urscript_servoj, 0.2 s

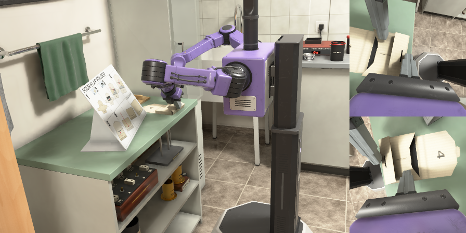R joints 113 47 58 109 104 57 -56, 485 -97 36, 4 47 -88, 100 -6 1, 0. L joints 109 35 63 114 109 41 -44, 418 -31 37, -4 -61 -79, -100 7 0, 0. Torso joints 651. Base. Camera -294 1541 626, 40 -85 -35, -91 -40 -8
servoj([1.9769, 0.8267, 1.0173, 1.9009, 1.8165, 0.9905, -0.9689]) # right
rq_move(255) # right
servoj([1.8982, 0.6115, 1.0993, 1.9949, 1.8965, 0.7131, -0.7697]) # left
rq_move(255) # left
set_torso([0.651])
set_base([0.000, 0.000, 0.0000])

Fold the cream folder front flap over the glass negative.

servoj([1.9725, 0.8225, 1.0170, 1.8989, 1.8187, 0.9905, -0.9693]) # right
servoj([1.8980, 0.6718, 1.1079, 2.0426, 1.9117, 0.7637, -0.8741]) # left
rq_move(254) # left
set_base([0.000, 0.000, -0.0003])
